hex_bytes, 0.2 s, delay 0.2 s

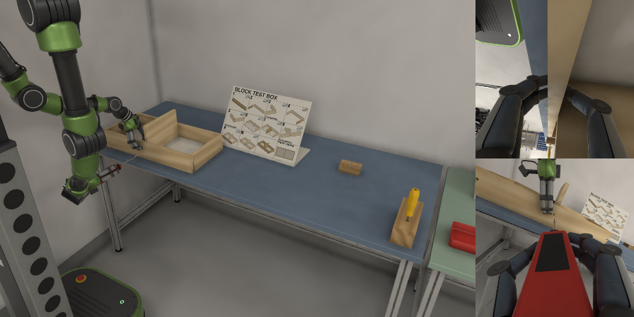R -542 858 1375, 52 4 85, 75 -50 -44, 35, tips 0 -26 144, 12 25 146, -12 26 146. L -461 850 1579, 30 92 -26, 51 8 85, 8, tips 0 13 144, 12 -12 145, -12 -12 145. Base. Camera 905, 0 50 86, 100 1 0

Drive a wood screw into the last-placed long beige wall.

800800800800800800D77800800800800800800800800800800800800800800800FFF8008008008007EF811800800800800800800
